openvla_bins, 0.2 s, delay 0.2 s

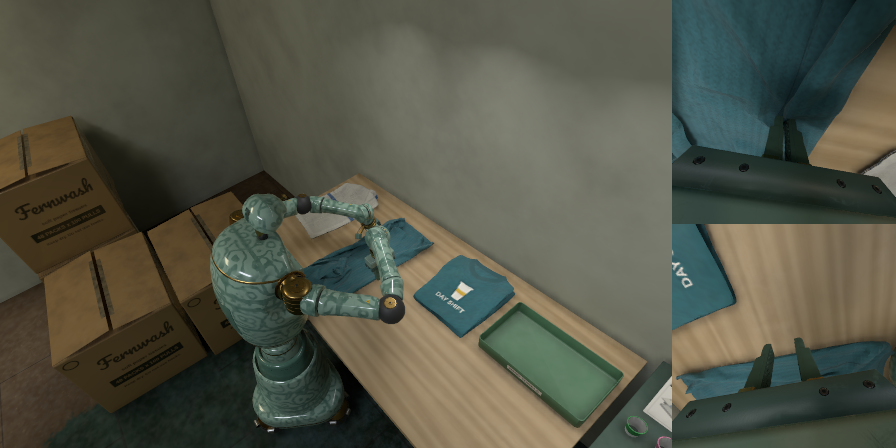R 181 201 1622, 14 73 67, -83 45 -32, 30. L 200 68 1980, 36 56 74, -56 -51 66, 5. Base. Camera 1428, -14 -73 -67

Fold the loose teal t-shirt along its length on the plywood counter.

128 128 128 128 128 128 69 128 128 128 128 128 128 84 128 128 128
